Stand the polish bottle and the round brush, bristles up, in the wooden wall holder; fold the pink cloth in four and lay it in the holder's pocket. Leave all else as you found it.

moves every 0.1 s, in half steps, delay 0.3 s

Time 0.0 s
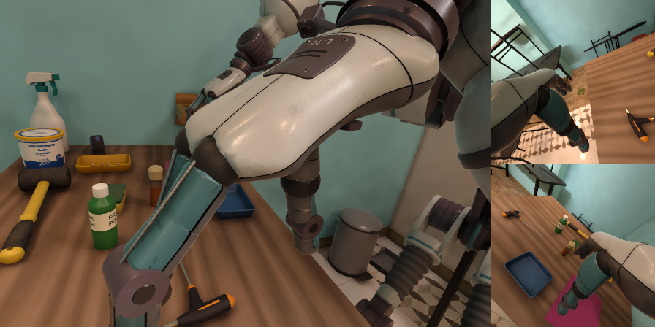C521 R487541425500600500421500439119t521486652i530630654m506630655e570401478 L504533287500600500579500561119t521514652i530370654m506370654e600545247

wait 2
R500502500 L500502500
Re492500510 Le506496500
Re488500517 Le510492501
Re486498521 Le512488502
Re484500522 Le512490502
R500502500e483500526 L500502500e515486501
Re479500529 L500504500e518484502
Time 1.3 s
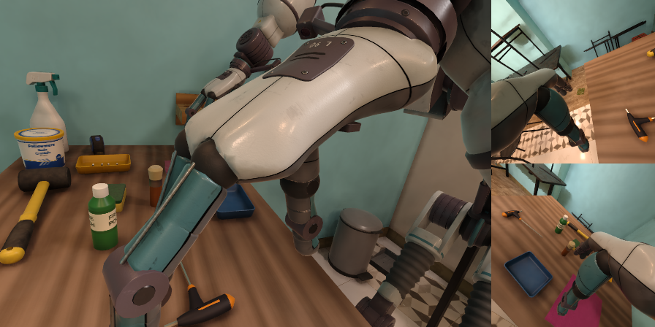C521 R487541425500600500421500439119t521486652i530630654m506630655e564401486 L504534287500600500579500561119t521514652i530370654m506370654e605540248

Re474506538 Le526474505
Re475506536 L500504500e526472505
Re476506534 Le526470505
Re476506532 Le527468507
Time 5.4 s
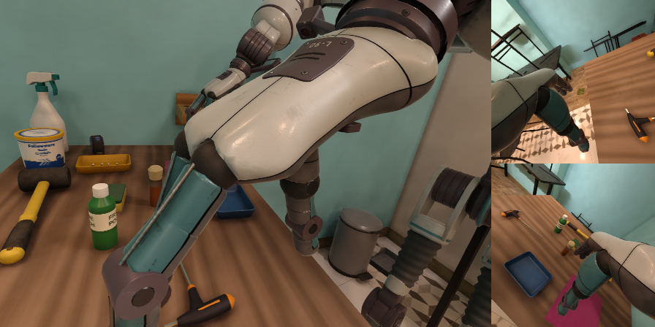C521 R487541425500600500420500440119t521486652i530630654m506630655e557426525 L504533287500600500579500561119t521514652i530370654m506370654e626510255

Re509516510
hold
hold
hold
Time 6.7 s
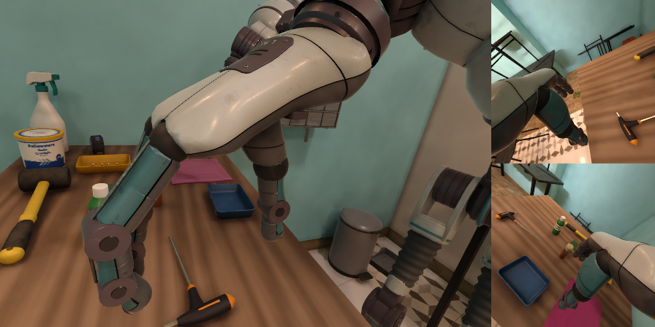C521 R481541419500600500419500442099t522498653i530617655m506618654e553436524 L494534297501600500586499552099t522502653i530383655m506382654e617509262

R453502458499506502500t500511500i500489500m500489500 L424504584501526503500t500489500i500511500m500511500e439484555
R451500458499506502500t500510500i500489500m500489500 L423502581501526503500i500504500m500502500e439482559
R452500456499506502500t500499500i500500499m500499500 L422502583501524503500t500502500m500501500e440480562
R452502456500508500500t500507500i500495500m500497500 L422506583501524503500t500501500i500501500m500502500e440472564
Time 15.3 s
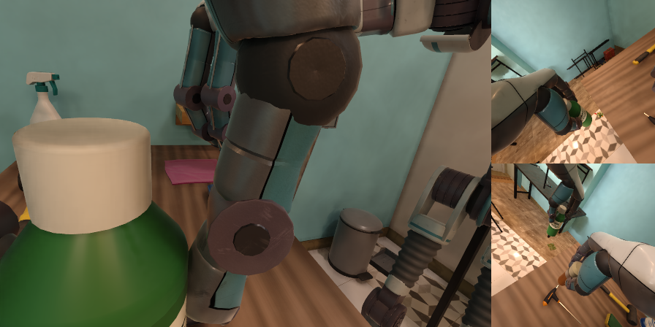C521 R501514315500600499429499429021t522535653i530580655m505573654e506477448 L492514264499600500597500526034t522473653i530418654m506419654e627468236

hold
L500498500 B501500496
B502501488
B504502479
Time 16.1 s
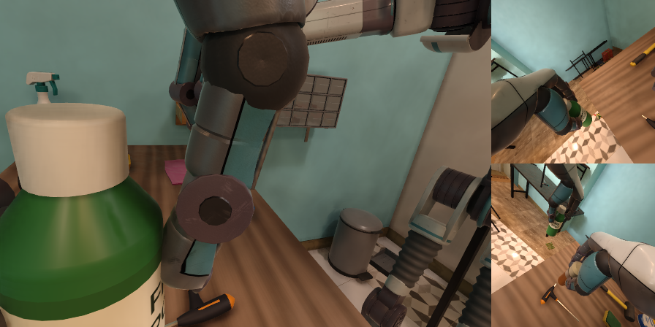C521 R498514320500600499427499432021t522535653i530580655m505573654e508477455 L486514269499600500597500522034t522473653i530418654m506419654e619468236

B513504439
B515505433
B516505428
B517505423
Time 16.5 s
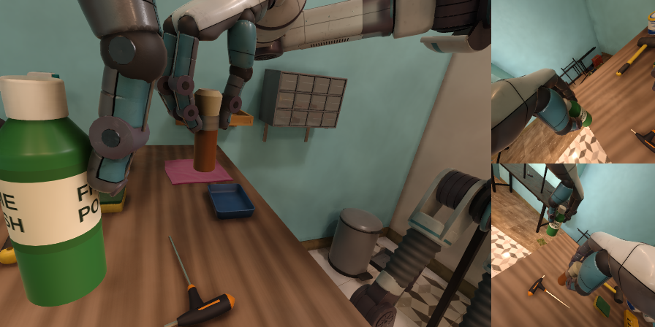C521 R488514338500600499418499443021t521536653i530580655m506574655e517477472 L469514290500600500600500509034t522473653i530418654m506419654e595468240

B517505419
B518505416
B519505413
B519506412
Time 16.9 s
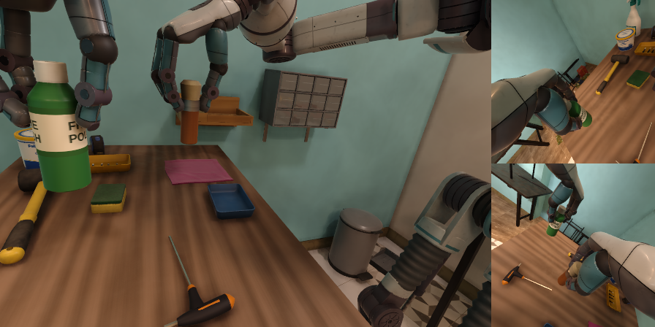C521 R477514369499600499408499461021t521536653i530580655m506574655e534477494 L449514325500600501599500488034t522473653i530418654m506419654e560468250

B519506411
B519506412
B519505414
B518505416
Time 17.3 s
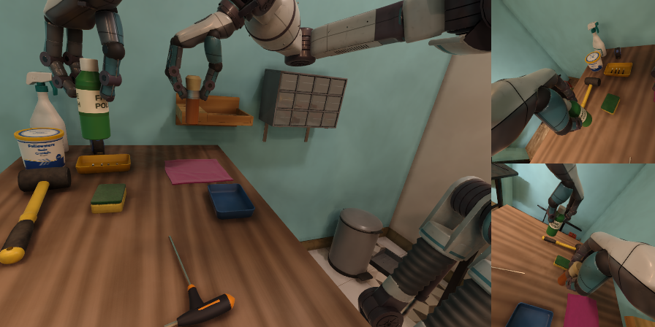C521 R474514407499600499401499485021t521536653i530580655m506574655e560477514 L436514371500600500593500464034t522473653i530418654m506419654e525467272

B517505419
B517505423
B516505429
B514505434
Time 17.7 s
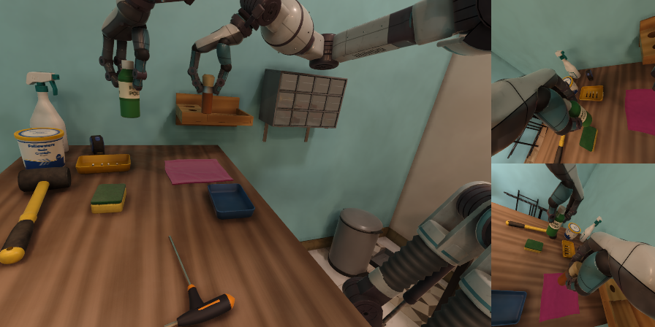C521 R480514444499600500400499509021t521536653i530580655m506574655e589477527 L434514419500600500582500443034t522473653i530418654m506419654e497467300

B512504440
B511504447
B510503455
B508503463
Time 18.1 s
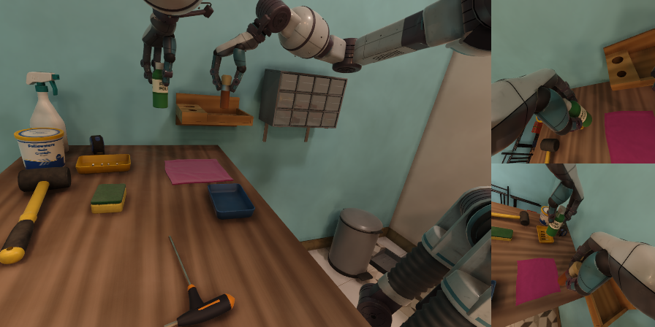C521 R491515473499600500404499529021t521536653i530580655m506574655e613477532 L441514457500600500569500427034t522473653i530418654m506419654e480468327

R499500497501500498500 B506502472
B504502481
B503501489
hold
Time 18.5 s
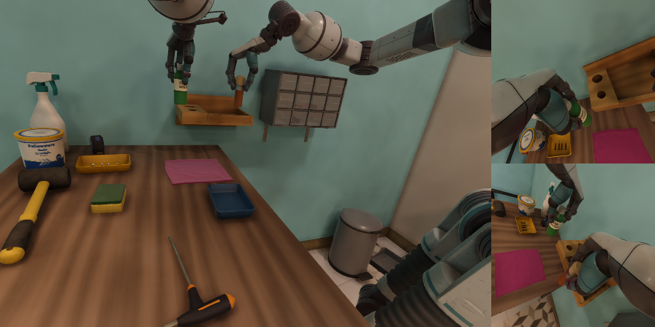C521 R501514489499600500408499540021t521536653i530580655m506574655e628477533 L449514480500600500559500420034t522473653i530418654m506419654e472467344

hold
hold
hold
Ri499482494
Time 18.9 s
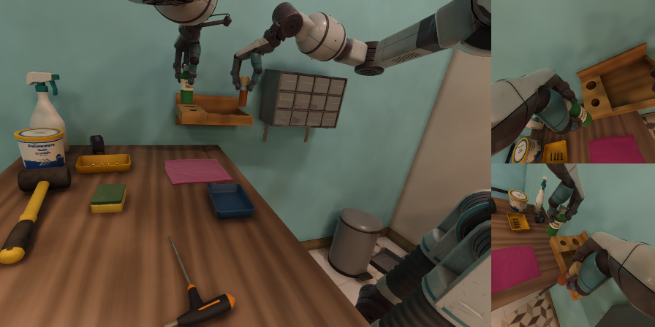C521 R503514492500600500410500543021t521536653i530580655m506574655e630477533 L451514484500600500557500418034t522473653i530418654m506419654e471467347

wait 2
L499498510500496500500
R501500498 L498498525500490500500
R501500496 L497498550500482500500
R503500497 L497498571500474500500
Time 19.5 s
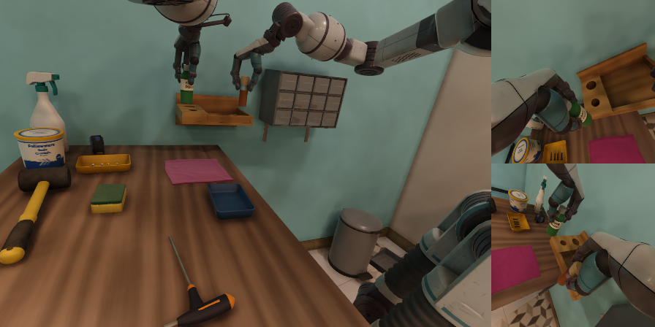C521 R503514492500600500410500543021t521536653i530580655m506574655e629477533 L451514484500600500557500418034t522473653i530418654m506419654e471468348

R504500495500498500500 L492498590499468502500
R504500495 L490498602499464502500e538484623
R503500492 L492500603499464502500e547482627
R503500492 L492502595499468502500e550484617
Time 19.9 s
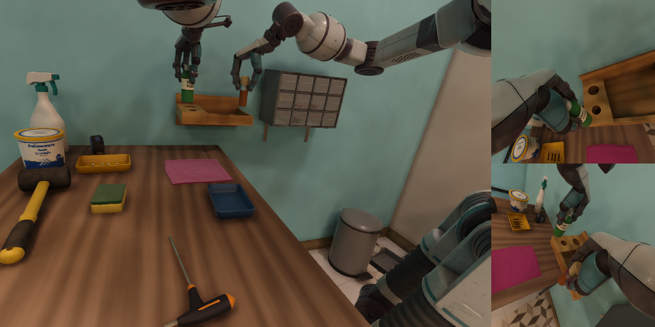C521 R503514492500600500410500543021t521536653i530580655m506574655e629477533 L450514495501600500568500427034t522473653i530418654m506419654e475467363

R503500492500498500500 L495508576501478503500e547492597
R503500492 L495512557501488503500
L496510537501494504500
R500498494 L497506522
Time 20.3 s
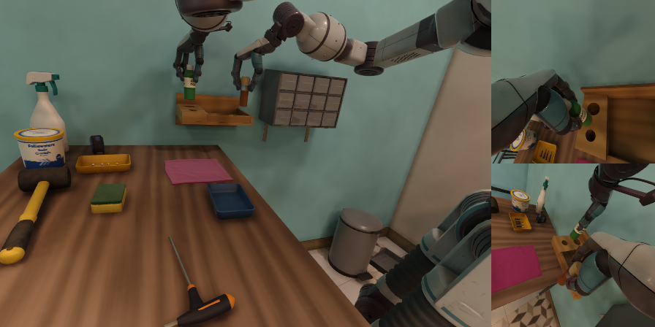C521 R504515490500600500409500542021t521536653i530580655m506574655e629477533 L448514515501600500583499445034t522473653i530418654m506419654e484464387

L499506508
hold
hold
R500500500 L500500500
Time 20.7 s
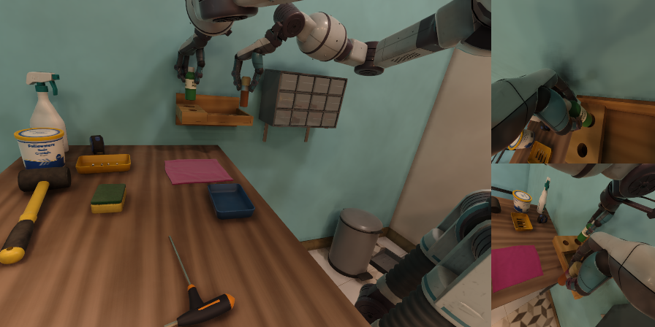C521 R504515489500600500409500541021t521536653i530580655m506574655e629477533 L447517522500600500585500448034t522473653i530418654m506419654e488464393

L500502500
L497506501
L498508499
L498510499
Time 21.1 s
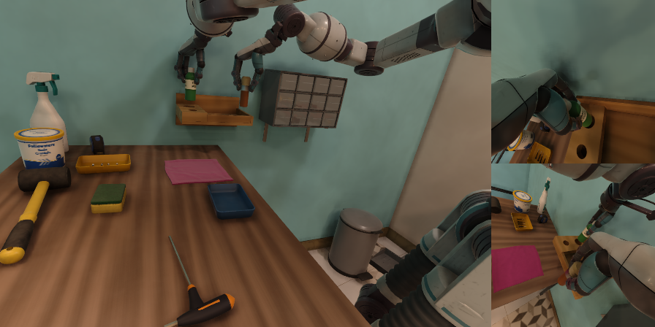C521 R504515489500600500409500541021t521536653i530580655m506574655e629477533 L447517522500600500585500448034t522473653i530418654m506419654e488464393

L498510499
L498510499
L500508500
L502508501
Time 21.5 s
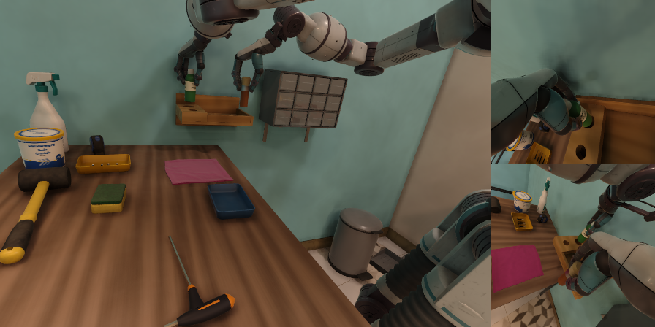C521 R504515489500600500409500541021t521536653i530580655m506574655e629477533 L447519522500600500585500448034t522473653i530418654m506419654e489466393

L500510500
L500512500
L500512500
L502510501
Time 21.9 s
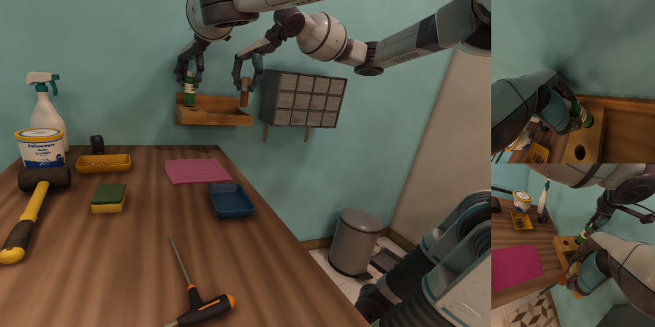C521 R504515489500600500409500541021t521536653i530580655m506574655e629477533 L447521522500600500585500448034t522473653i530418654m506419654e489467393

L500510500
L500510500
Rt503522494m501494498 L500512500
L502510501
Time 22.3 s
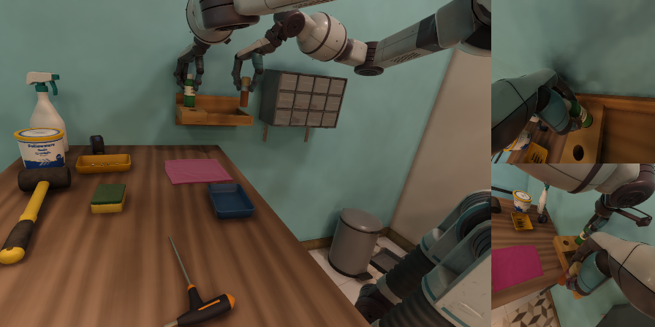C521 R504515489500600500409500541021t521536653i530580655m506574655e629477533 L447523522500600500585500448034t522473653i530418654m506419654e489468394

L500510500
L500510500
L501510498
L501510498
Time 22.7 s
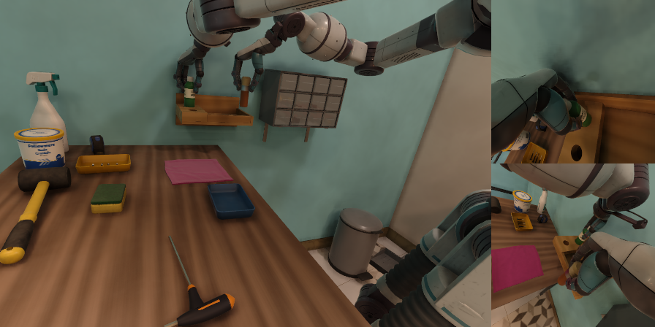C521 R504515489500600500409500541021t522535653i530580655m506574655e629477533 L447526522500600500585500448034t522473653i530418654m506419654e490469394

L500510500
L500510500
L500510500
L500510500e498498499
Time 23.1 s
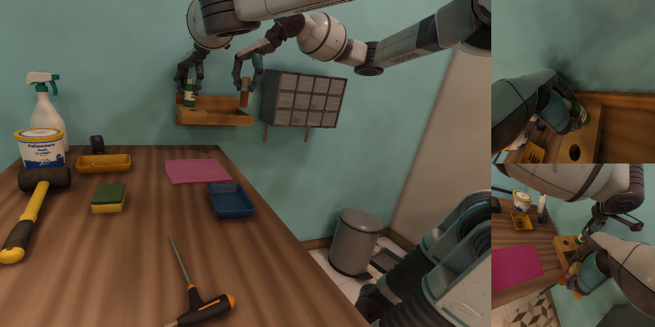C521 R504515489500600500409500541021t522535653i530580655m506574655e629477533 L447528522500600500585500448034t522473653i530418654m506419654e490471394

L500512500
L500510500t502466490i499522492m500511496
L500510500
L500510500
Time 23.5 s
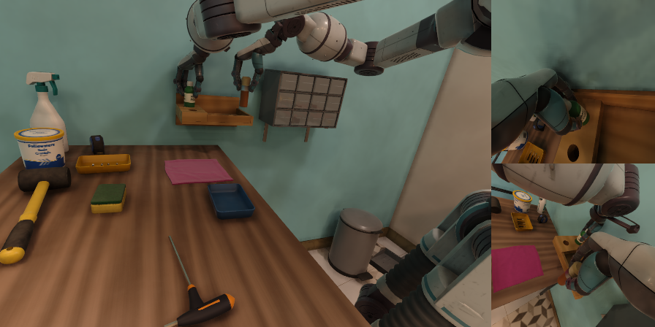C521 R504515489500600500409500541021t522535653i530580655m506574655e629477533 L447531522500600500585500448034t522473653i530418654m506419654e490471394

L501514498
L500516500
L500518500
L500500500
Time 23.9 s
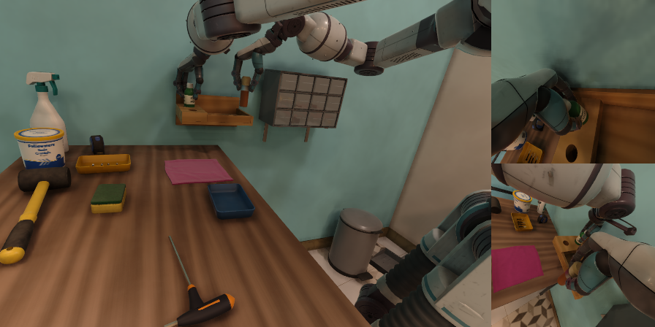C521 R504514489500600500409500541021t522535653i530580655m506574655e629477533 L447532522499600500585501448034t521473653i530418654m506420654e490472394

hold
hold
hold
hold
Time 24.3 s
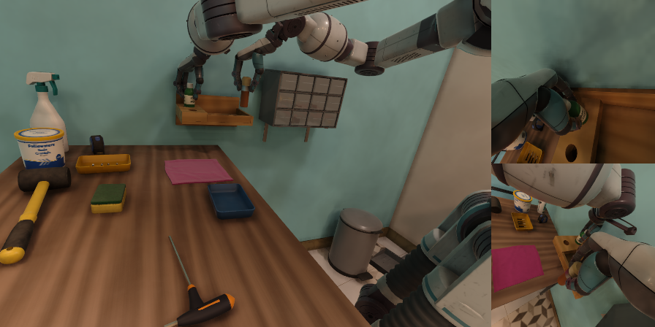C521 R504515489500600500409500541021t522535653i530580655m506574655e629478533 L447532522500600500585500448034t521473653i530418654m505419654e490472394

L500502500
Lt501479495i499514496m501507498
L500502500t500496500i500502500m500501500
Lt500501500i500499500m500499500
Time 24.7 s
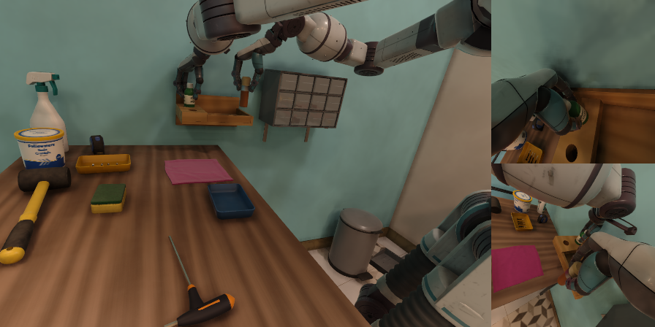C521 R504515489500600500409500541021t522535653i530580655m506574655e629477533 L447532522500600500585500448034t521473653i530418654m505419654e490472394

hold
Lt500500499i500499500m500499500
Lm500499500
L501502498t500503500i500496500m500496500
Li500494500m500491500
Lt500502501i500494500
Lt500499500i500497500m500496500
Lt500497500
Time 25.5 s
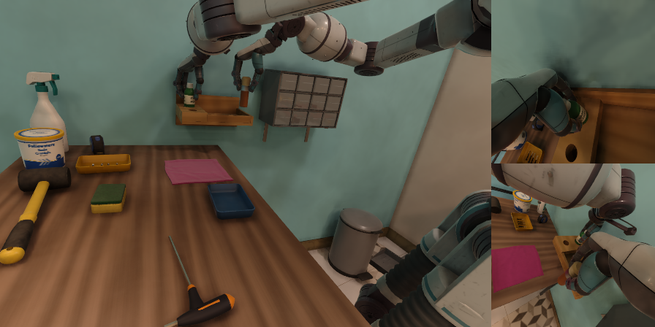C521 R504515489500600500409500541021t522535653i530580655m506574655e629477533 L447532522499600500585500448042t521477653i530413654m505415655e490472393

L502500501t500497500i500501500
L503500499
L504500499
L503494497t500499500
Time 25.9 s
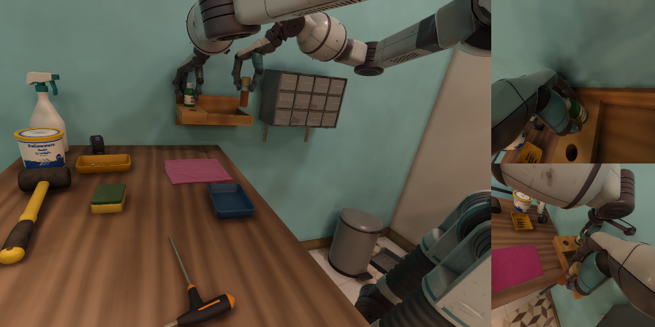C521 R504514489500600500409500541021t522535653i530580655m506574655e629477533 L447532522500600500585500448046t521476653i530409654m505409655e490472393

L503482499
L501466498
L503450499
L501438496
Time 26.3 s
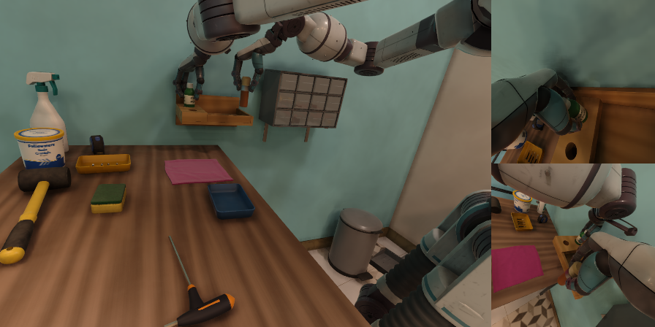C521 R504515489500600500409500541021t522535653i530580655m506574655e629477533 L447531521499600500586500448045t521475653i530410655m505410655e489472393

L498434489501502498500e486466487
L497444473501506498500e475470468
L492464449498512499500
R496502499 L492484425498518499500
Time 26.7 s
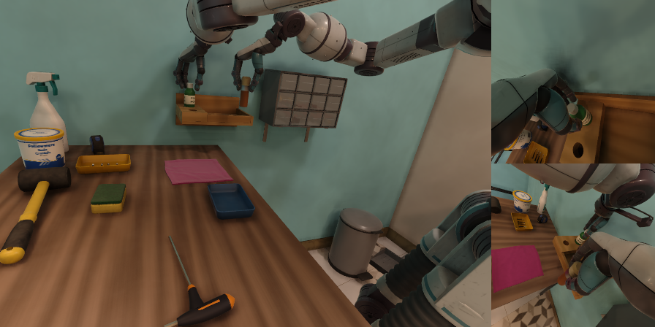C521 R504515489500600500409500541021t522535653i530580655m506574655e629477533 L448519521500600500585501448044t521475653i530410655m505410655e487466391

R485500501 L489500405501524498500
R468498506 L487506392501526498500e450514375
R445500511 L484512387499528497500e458512371
R423502515 L486510387499528497500e466510374
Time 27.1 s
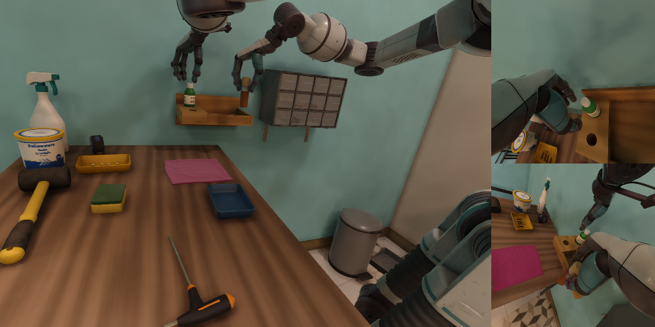C521 R503515490500600500409500541021t522535653i530580655m506574655e628477533 L446514507499600500579501438044t521474653i530410655m505410655e479466375

R405504522t502524492i499481493 L488514388499528496500e474514374
R396504525 L488514390499528496500e481510377
R391502526t502527491i499479492m501493497 L486510389501528498500e489506380
R395504523t503530489i499477491m501492496 L488510388501526498500e495504382
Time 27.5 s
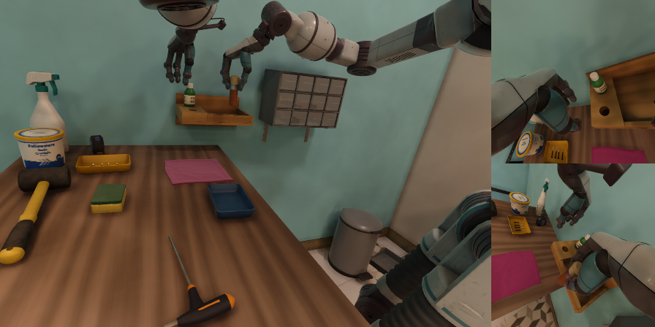C521 R489515492501600500409501541021t522535653i530580654m506574655e617478530 L444516484499600500565501424044t521474653i530410655m505410655e472468349

R402506521t503532489i499476491 L489514386499526497500
R414510517 L489512390499526497500
R431514514i500476491 L489510403499524497500
R451514513 L490508420499520497500
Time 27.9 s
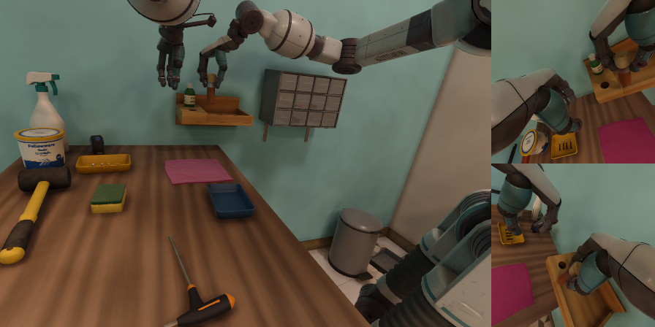C521 R467516497501600500409501541020t521536653i529580654m506573654e599478524 L442518462499600500550501413044t521474653i530410655m505410655e470469325

R471510509 L494506445499514497500
R485506505 L497504467499508497500
Rt503530489i499477491m501492497 L500502487501504498500
Rt502524492i499481493m500494498
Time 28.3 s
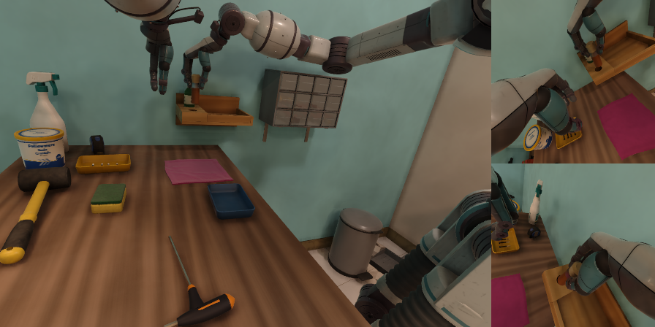C521 R456518499501600500409501541020t521536653i530579654m506574654e591479519 L440520445500600500537500407044t521474653i530410655m505410655e472470309

Rt502522493i499482494m500495498
hold
hold
R499502502
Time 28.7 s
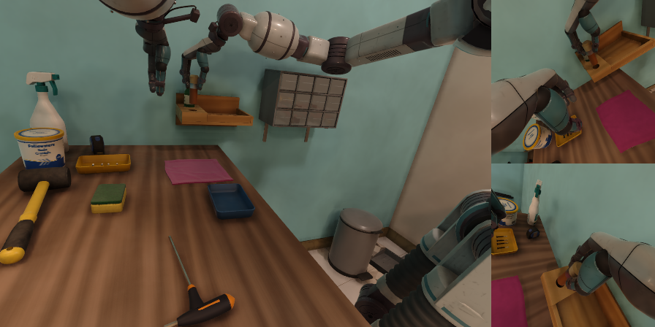C521 R455519500500600500409500541021t521535653i530579654m506574655e590479519 L440520443500600500536500407044t521474653i530410655m505410655e472470307

R499506502
R499510504
R499512504
R499510504
R499510504
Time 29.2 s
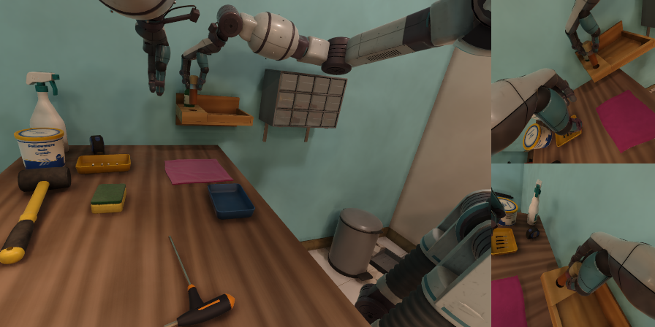C521 R455520500500600500409500541021t521535653i530579654m505574655e590480519 L440520443501600500536500407044t521474653i530410655m505410655e472470307

R499510504
R499512502e500498500
R500512500
R499510502
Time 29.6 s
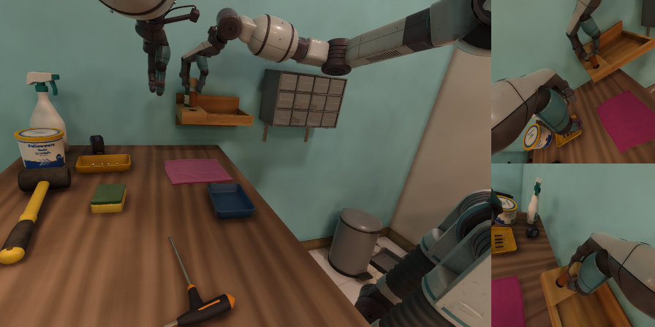C521 R455522501500600500409500541021t521535653i530579654m505574655e590481519 L440520443500600500536500407044t521474653i530410655m505410655e472470307

R500514500
R500514500t504522494
R500512500
R500510500
